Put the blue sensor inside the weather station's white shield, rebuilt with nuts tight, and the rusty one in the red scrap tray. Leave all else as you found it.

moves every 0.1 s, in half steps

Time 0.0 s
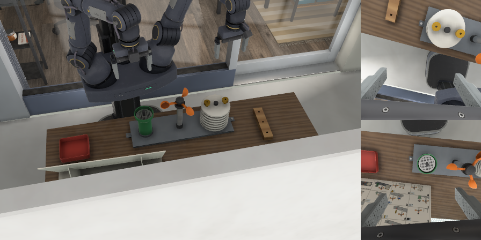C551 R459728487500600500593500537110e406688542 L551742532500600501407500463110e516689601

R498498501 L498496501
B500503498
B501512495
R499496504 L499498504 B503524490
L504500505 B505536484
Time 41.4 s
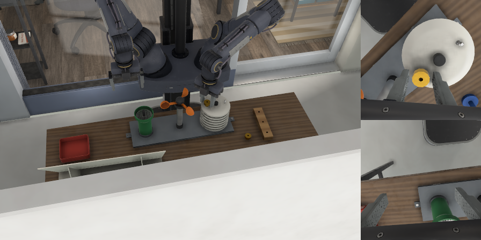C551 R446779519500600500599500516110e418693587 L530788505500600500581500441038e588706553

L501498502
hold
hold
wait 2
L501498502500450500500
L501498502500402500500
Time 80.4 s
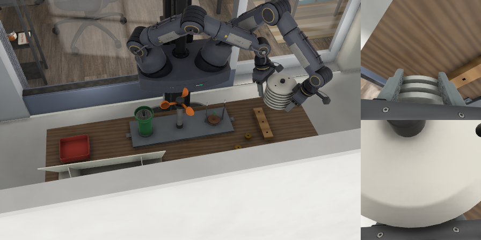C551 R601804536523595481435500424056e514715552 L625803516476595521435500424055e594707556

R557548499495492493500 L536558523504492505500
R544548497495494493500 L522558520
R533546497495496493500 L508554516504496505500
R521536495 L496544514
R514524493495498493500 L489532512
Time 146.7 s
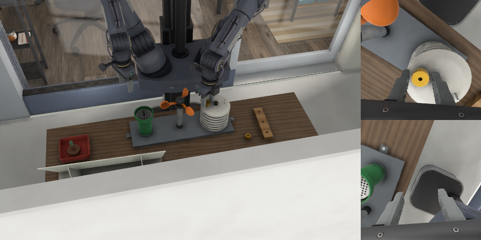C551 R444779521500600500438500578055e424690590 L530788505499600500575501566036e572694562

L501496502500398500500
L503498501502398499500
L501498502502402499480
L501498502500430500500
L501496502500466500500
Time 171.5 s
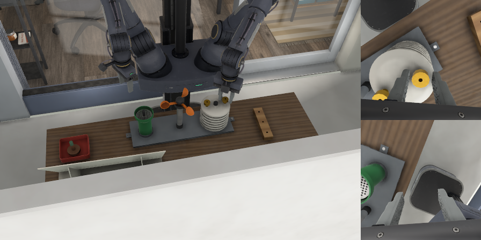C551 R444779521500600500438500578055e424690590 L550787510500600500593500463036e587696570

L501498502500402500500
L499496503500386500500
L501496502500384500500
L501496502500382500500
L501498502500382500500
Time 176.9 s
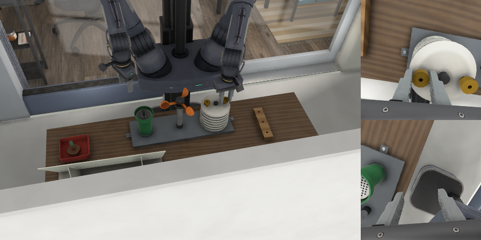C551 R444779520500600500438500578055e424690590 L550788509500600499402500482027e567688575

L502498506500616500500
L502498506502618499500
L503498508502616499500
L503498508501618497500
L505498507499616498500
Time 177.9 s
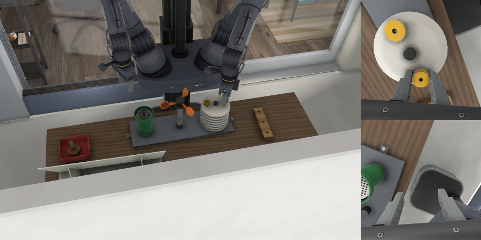C551 R444779521500600500438500578055e424690590 L549788509500600500544500590027e578691572

L504498505499618498500
L503498503499616498500
L503498503499614498500e510504499
L503498503500614500500
L503498503500618500500
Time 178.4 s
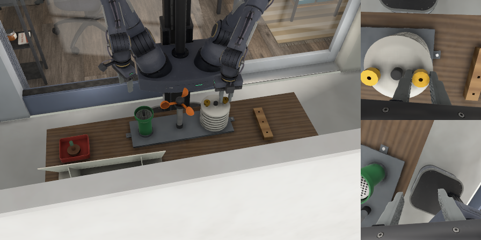C551 R444779521500600500438500578055e424690590 L550788509500600500600500502027e582693572

L503498503500610500510
L503498503500570500500e521510493
L501498504500530500500e523512492
L501498504500510500500
hold
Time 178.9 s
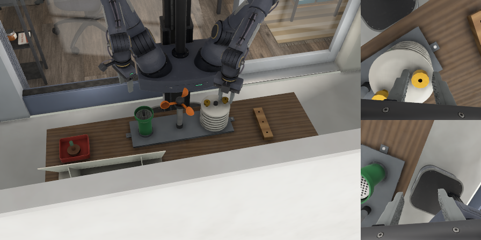C551 R444779521500600500438500578055e424690590 L550788510500600500591500458037e587695570

hold
hold
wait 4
L500496500500450500500
L500496500500402500500
L499496503500384500500
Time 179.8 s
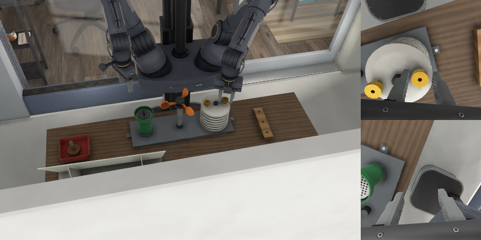C551 R444779521500600500438500578055e424690590 L550788509500600500600500493037e585695570

L499498503500384500500
L501498502500382500500
L501498502500382500500
L501496502500380500500
L501496502500382500500
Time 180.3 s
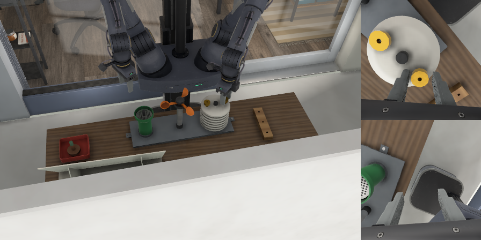C551 R444779521500600500438500578055e424690590 L550788510500600500551500586037e581692572

L501498502500384500500
L501498502500384500500
L501498502500384500500
L501496502500384500500
L501496502500382500500
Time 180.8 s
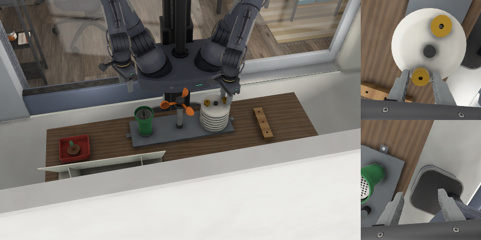C551 R444779521500600500438500578055e424690590 L550788510501600500447500585037e576691573

L501498502501384502500
L501498502501382502500
L501498502500384500500
L499498503500382500500
L499498503500382500500
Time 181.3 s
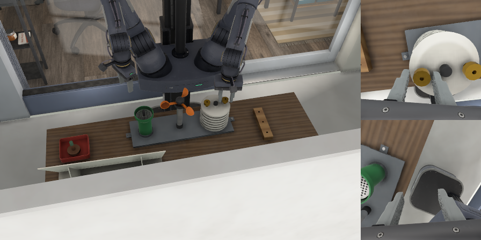C551 R444779521500600500438500578055e424690590 L550788510500600500400500491037e571689574

L501496502500384500500
L501496502500382500500
L501498502501384502500
L501498502501384502500
L501496502500382500500
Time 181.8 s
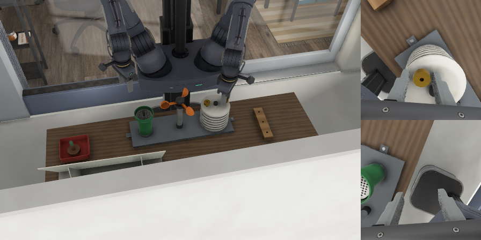C551 R444779521500600500438500578055e424690590 L550788510500600500463500407037e566688575

L501496502500384500500
L501498502500382500500e465496504
L501498502500384500500
L501498502500384500500
L501498502500384500500
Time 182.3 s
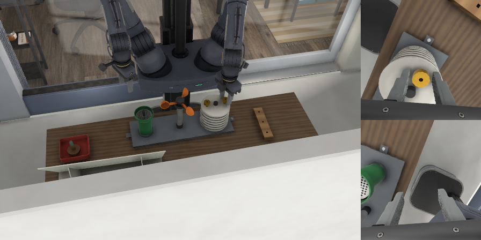C551 R444779521500600500438500578055e424690590 L550788510500600500565500424037e557687576

L501498502500382500500e451500505
L501498502500392500479e421504504
L501496502500428500500e427506504
L501496502498472501500
L503498501500492500500
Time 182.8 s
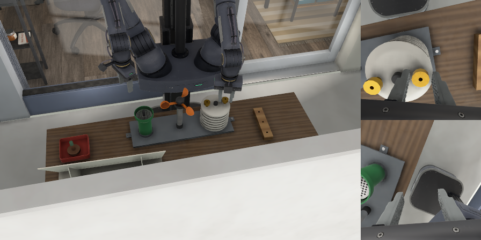C551 R444779521500600500438500578055e424690590 L550788510500600500600500492028e543688576

L503498501500498500500
hold
hold
hold
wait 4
L503498501499550498500e496500499
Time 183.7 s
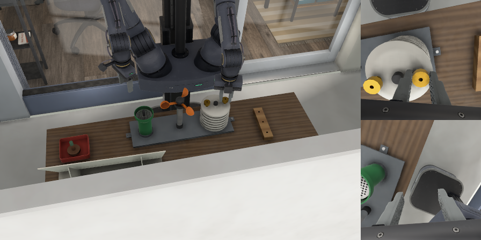C551 R444779521500600500438500578055e424690590 L549788510500600500600500493026e543688576

L503498501499600498500
L503498503499618498500
L503498503500620500500
L501498504500620500500
L501498504498618501500
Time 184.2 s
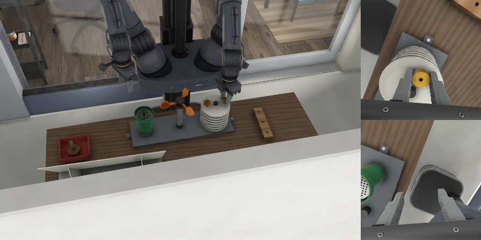C551 R444779521500600500438500578055e424690590 L550788509500600500545500411026e552687576

L501498504500618500500
L501498504500618500500
L501498504500618500500
L501498504500618500500
L501498504500616500500
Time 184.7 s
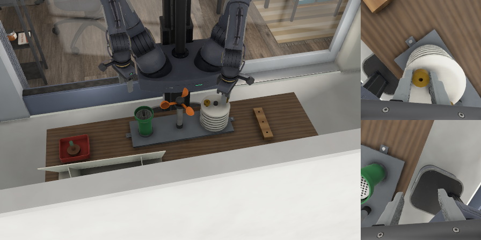C551 R444779521500600500438500578055e424690590 L550788509500600500449500414026e562688575

L502498506500618500500
L502498506500618500500
L502498506500618500500
L502498506500620500500
L502498506499618498500
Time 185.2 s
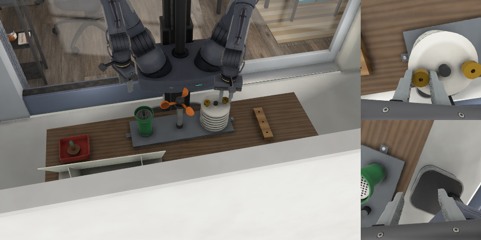C551 R444779521500600500438500578055e424690590 L549788509500600500402500518026e569689574

L502498506499620498500
L504498505499618498500
L504498505501616497500
L504498505501614497500
L504498505499590498500
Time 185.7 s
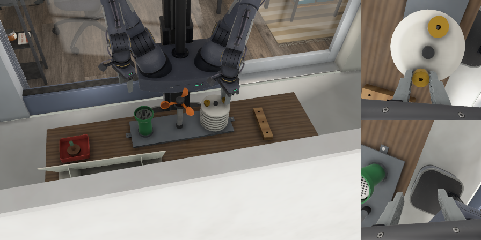C551 R444779521500600500438500578055e424690590 L549788509500600500461500592026e575690573

L504498505500562500500
L504498505500548500500
L504498505499544498500
L504498505499534498500
L504498505500522500500
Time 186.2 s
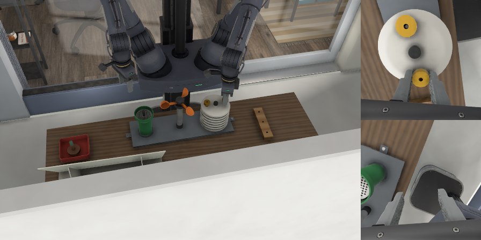C551 R444779521500600500438500578055e424690590 L549788509500600500515500599026e577691573

L504498505500516500500
L504498505500516500500
L504498505499516498500
L504498505499516498500
L504498505500516500500
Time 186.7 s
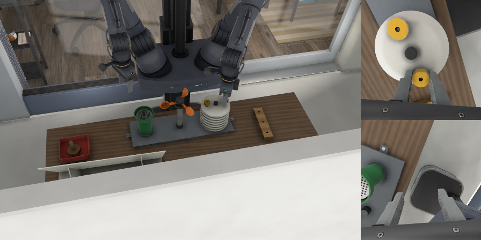C551 R444779521500600500438500578055e424690590 L549788509500600499529500596026e578691573

L501498502500500500500
hold
hold
hold
hold
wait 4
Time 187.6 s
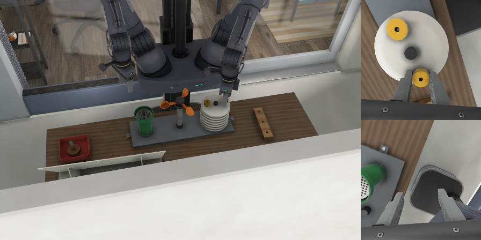C551 R444779521500600500438500578055e424690590 L549788509500600500529500596026e578691572

L501496504500518500500
L502496506500536500500
L502496506500546500500
L502496506500546500500
L502496506500536500500
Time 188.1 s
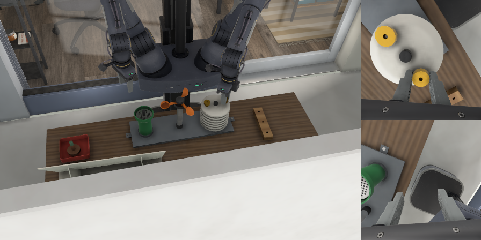C551 R444779520500600500438500578055e424690590 L549788509500600500550500586026e579692572

L501498502500490500500
hold
hold
hold
hold
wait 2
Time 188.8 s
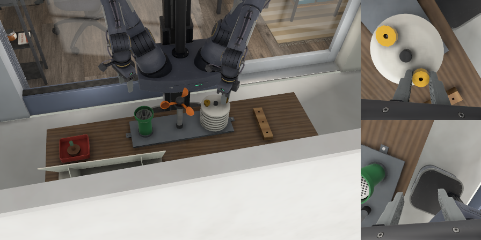C551 R444779521500600500438500578055e424690590 L549788509500600500549500587026e579692572

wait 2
L501498504500502500510
L501494504
L501478504
L502456506
L504440518
L510430535500500500524
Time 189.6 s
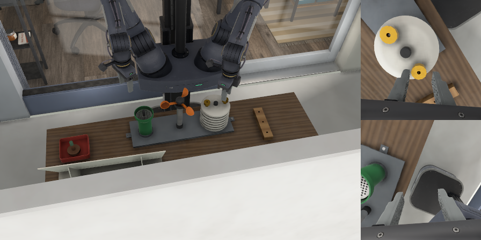C551 R444779521500600500438500578055e424690590 L550780511500600500550500587036e580690577

L519426561
L525430578500500500500
L526440580
L523450572
L517464555
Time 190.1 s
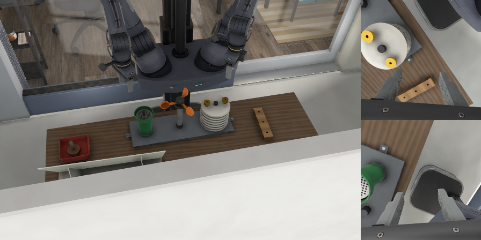C551 R444779521500600500438500578055e424690590 L555764528500600499549501587060e584688601

L513478536
L507488519
hold
hold
hold
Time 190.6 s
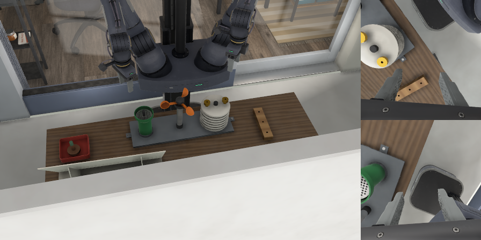C551 R444779521500600500438500578055e424690590 L557760534500600500550500587060e584689607

hold
hold
hold
hold
hold
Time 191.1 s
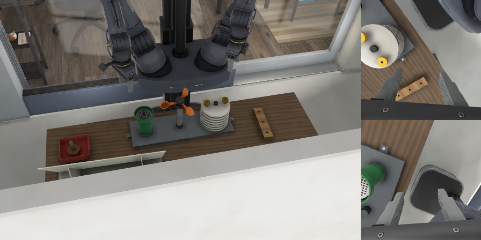C551 R444779521500600500438500578055e424690590 L557760534500600500549500587060e584689606

hold
hold
hold
hold
hold
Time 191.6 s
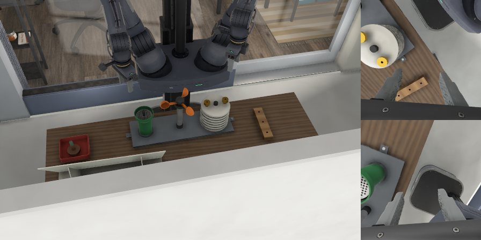C551 R444779521500600500438500578055e424690590 L557760534500600500549500587060e584689606

done
